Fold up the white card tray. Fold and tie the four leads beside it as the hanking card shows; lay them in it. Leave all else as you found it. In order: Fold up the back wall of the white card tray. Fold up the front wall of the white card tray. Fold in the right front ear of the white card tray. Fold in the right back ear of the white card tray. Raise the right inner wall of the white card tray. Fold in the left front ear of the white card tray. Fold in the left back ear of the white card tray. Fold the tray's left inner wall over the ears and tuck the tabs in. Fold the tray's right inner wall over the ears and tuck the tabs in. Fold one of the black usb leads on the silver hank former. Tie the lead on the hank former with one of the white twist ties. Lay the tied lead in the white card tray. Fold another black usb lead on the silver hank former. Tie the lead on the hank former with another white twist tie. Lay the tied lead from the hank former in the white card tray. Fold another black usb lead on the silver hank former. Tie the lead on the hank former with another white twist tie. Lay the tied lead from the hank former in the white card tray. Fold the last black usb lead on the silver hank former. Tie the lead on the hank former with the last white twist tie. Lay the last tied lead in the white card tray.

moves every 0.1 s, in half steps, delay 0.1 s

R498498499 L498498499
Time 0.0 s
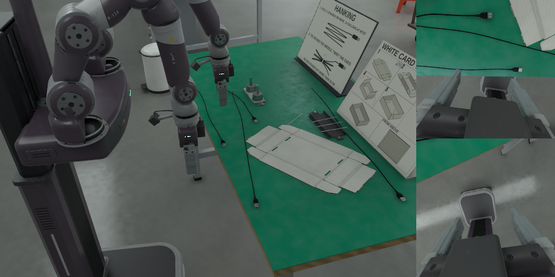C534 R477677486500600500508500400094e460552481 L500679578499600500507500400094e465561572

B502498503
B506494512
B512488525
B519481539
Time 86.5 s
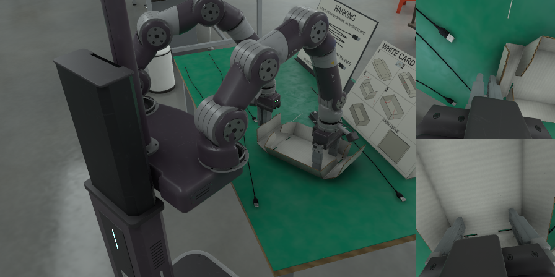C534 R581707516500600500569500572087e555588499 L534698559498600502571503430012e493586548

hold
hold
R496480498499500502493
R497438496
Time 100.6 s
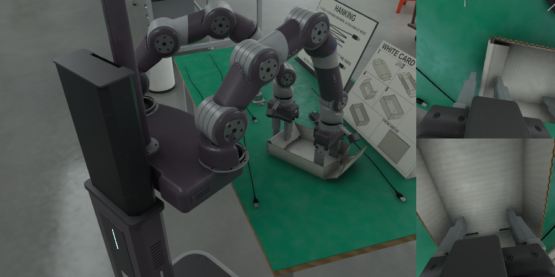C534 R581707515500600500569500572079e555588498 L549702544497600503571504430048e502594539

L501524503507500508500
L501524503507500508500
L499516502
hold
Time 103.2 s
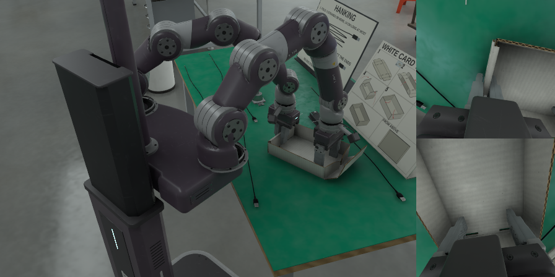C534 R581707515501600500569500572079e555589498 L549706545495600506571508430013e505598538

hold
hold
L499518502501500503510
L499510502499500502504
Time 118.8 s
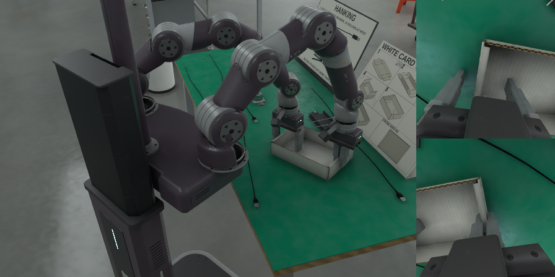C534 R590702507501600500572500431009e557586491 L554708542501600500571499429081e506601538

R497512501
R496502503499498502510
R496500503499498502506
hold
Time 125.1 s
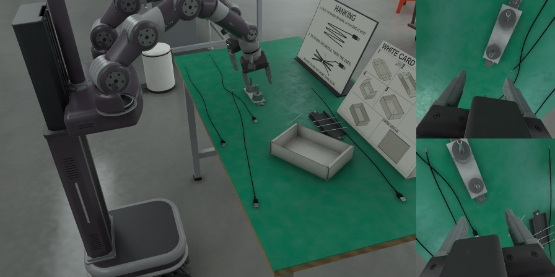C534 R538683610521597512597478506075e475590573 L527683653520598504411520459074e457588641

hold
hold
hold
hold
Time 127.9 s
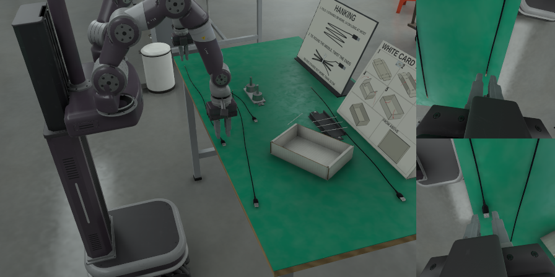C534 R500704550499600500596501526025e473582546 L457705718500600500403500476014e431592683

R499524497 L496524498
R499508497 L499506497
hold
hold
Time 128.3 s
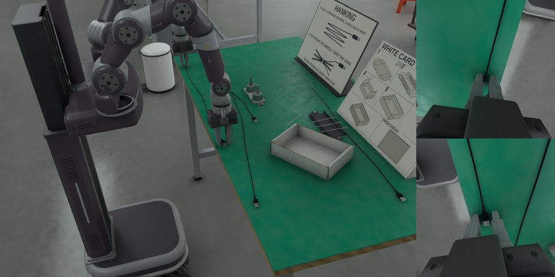C534 R500707550500600500596500526025e475585546 L456708718500600500403500476014e432594684

L498498499
R498502499 L498502499
R498504499 L498504499
R498506499 L499506497
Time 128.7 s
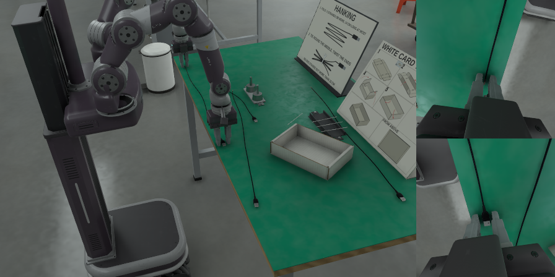C534 R500708550500600500596500526025e475585546 L456709718500600500403500476014e432594685

R499506497 L499506497
R499506497 L499506497
R501506498500500500475 L499508497498500499486
L499506497
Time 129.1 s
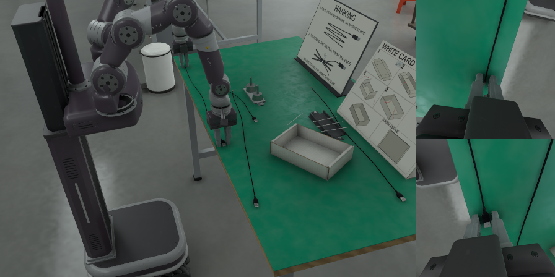C534 R500708550500600500596500527014e476586547 L456709718500600499403500476002e432595685

hold
hold
L504504500
hold
hold
R498504499
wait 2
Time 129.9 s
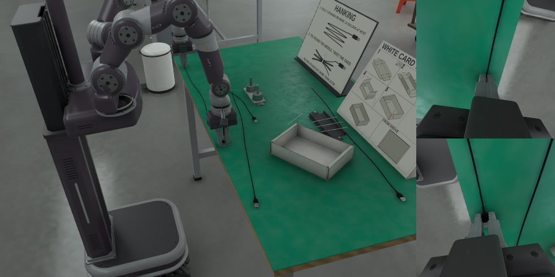C534 R500708550500600500596500527014e475586547 L456709718500600499403499476002e432595685

R499454502 L505452498503500499500
R499404502 L505400496504500497500
R499376502 L501368494
R501382503 L504372493502500496500
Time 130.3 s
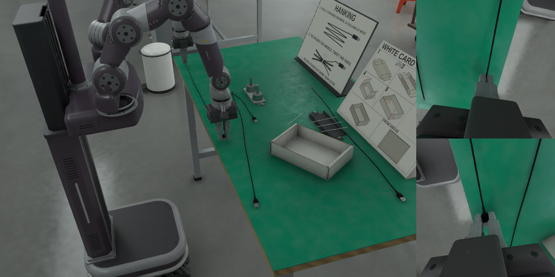C534 R500696551500600500596500526014e466574546 L457697718501600501403501476002e428583679

R535408511501502498500 L535402502505496494500
R574442518501506494500 L572440512507492490500
R612474526503510490500 L610472523509490487500
R630490531504512488500 L629492525512490481500
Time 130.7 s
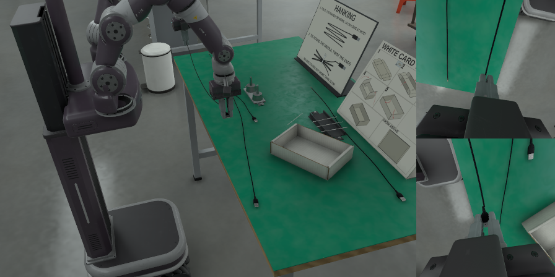C534 R513679555504600501597496523014e465571546 L470679720507600507404508472002e430579674

R637498532503512486500 L635498526515488480500
R627498529504512484500 L624498525515488480500
R581498517 L579496516
L530496507504498493500
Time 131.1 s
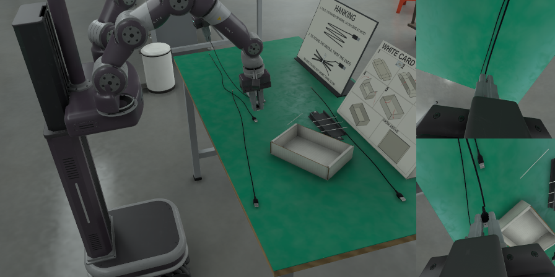C534 R537679561511599502598489515014e475581549 L493679725516598515408520467002e440588675

R503496499
hold
hold
hold
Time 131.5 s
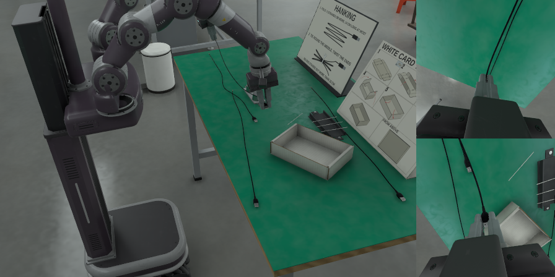C534 R538679561513599502598487515014e476581549 L494679726518597516408522467002e440588675

R501500498 L501500498
R499500497
R499500497 L499498497
hold
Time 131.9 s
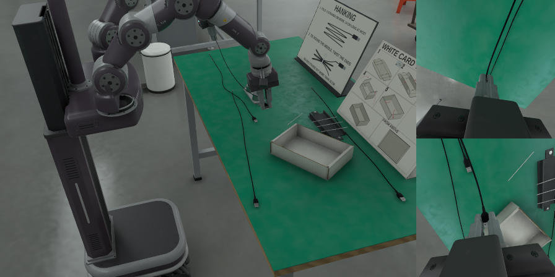C534 R538679561512599502598487515014e476581549 L495679726517597516408522467002e440588675

hold
L498498499
L497498501
L495498504
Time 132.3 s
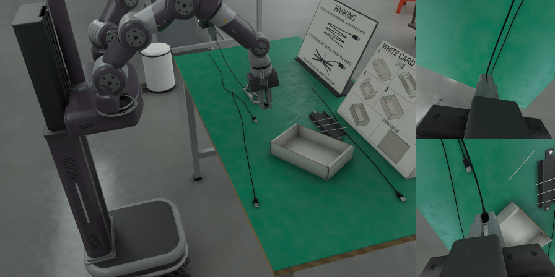C534 R539679561513599502598487515014e476581549 L495679726517597516408522467002e441588675

L495498509
L495498511
R498498499 L495498509
L495498509
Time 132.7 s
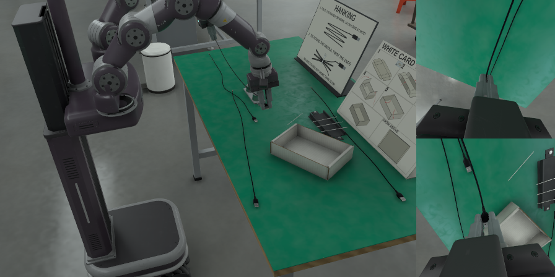C534 R539679561513599502598487515014e476581549 L494679728517597516408522467002e440589677

L496498512
L496496512
L495496511
L498498495
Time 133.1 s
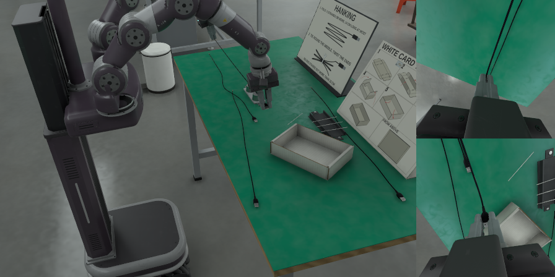C534 R538679561512599503598487515014e476581549 L494679730518597515408522467002e440590678

hold
hold
L498496499
hold
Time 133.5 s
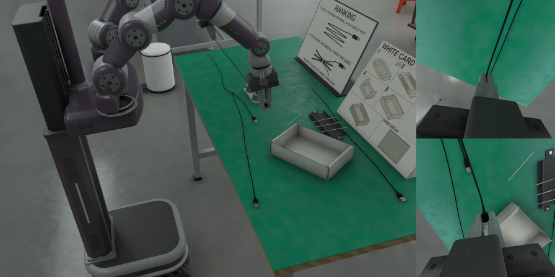C534 R539679561512599502598487515013e476581549 L494679729517597516408522467002e440589677

hold
hold
hold
hold
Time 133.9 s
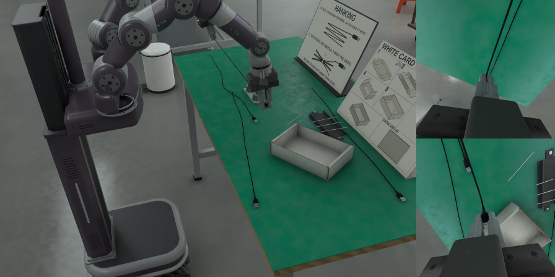C534 R539679561512599502598487515013e476581549 L494679729517597516408522467002e440589677

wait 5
R540500509502500492500 L540500509507500490500
R580504519503500481500 L582504520513500484500
R599512522503500477500 L601510522516500481500
R591518520505500478500 L591516520515500480500
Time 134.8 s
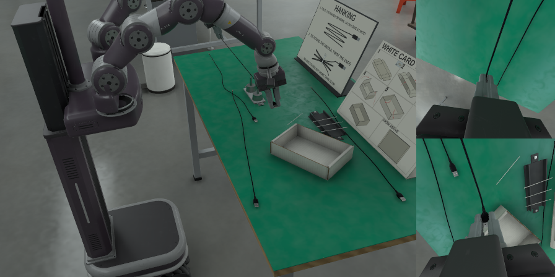C534 R554681565523597504596476515013e481588551 L510681733527594523411533469002e445596678

R557528511 L557526511
R523538503501502498500 L523536503502500496500
R498542499498500504500 L498542499499500502500
R488544496499500506500 L488542496498500504500
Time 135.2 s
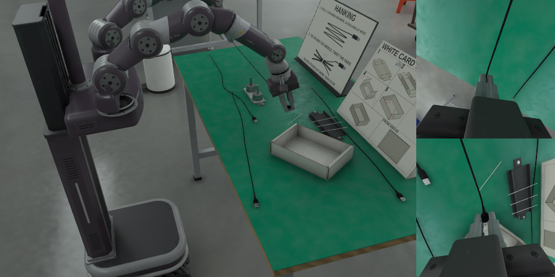C534 R559688566525597505596475514013e486597552 L515688735529592525412536470002e449605679

R480538494498500508500 L480538494497498505500
R477532493498500508500 L477532493495498506500
R477532493498500508500 L479532494495500506500
R480532494498500508500 L482532495497500505500
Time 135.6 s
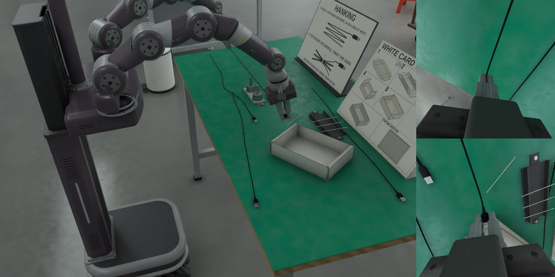C534 R555696565519598504597481515013e487600552 L511696734525594522411531468002e450609680

R488520496 L488520496498500504500
hold
hold
hold
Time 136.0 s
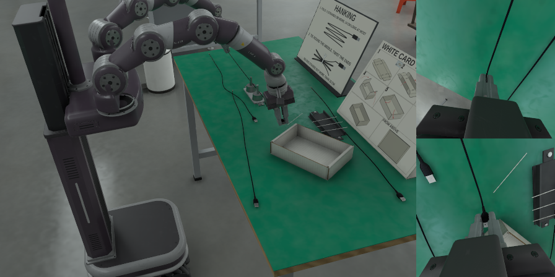C534 R554698565517598503597483515013e488602552 L510699733524595521410529468002e450610681

R499500497
hold
L498496499
hold
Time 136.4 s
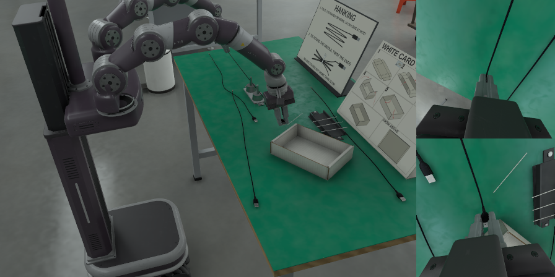C534 R554699565517599503597483515013e488602552 L510699733524595521410529468002e450610681

L496496498
hold
hold
R435496491502534514500 L480504494496494503500
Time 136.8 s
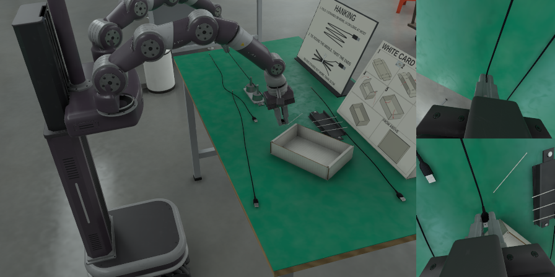C534 R554699565517598503597483515013e488602552 L509699733524595521410530468002e450610681

R371496488503568529500 L465510489492490507500
R341492499502576526500 L463510488492490507500
R342494518501570521500 L476508490495492504500
R349494540500566513500 L482508491496494503500
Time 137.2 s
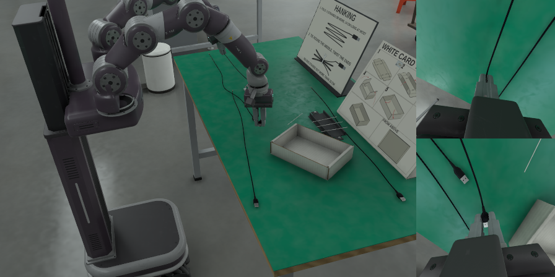C534 R526698565503600501594497467013e479589554 L503701731519597518411524460002e449609681

R356496557499564506500 L486508493496496503500
R365496575500564504500 L488504496496498503500
R375496591501564503500
R389496607501566503500
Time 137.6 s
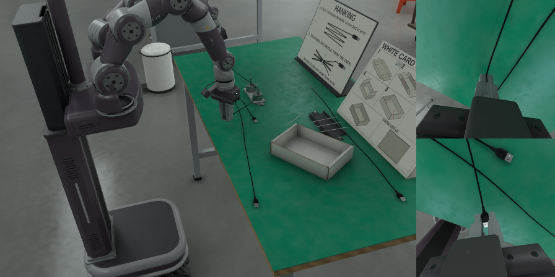C534 R498697580501600499570499428013e466580564 L501702731517597516412522458002e448609681

R403496619502566501500
R422496631502566501500
R440494640504566502500
R460488648504568502500
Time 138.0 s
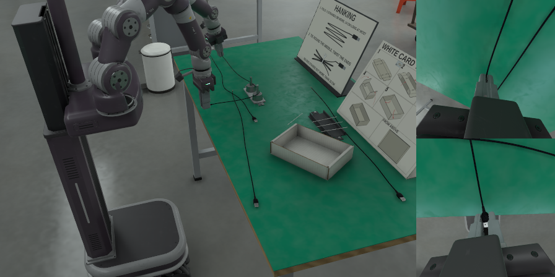C534 R481697606501600499529498404013e456580580 L501702731517597516412522458002e448609681

R479484651504568502500
R501476651507566499500
R523468649513566496500
R546454638525566490500
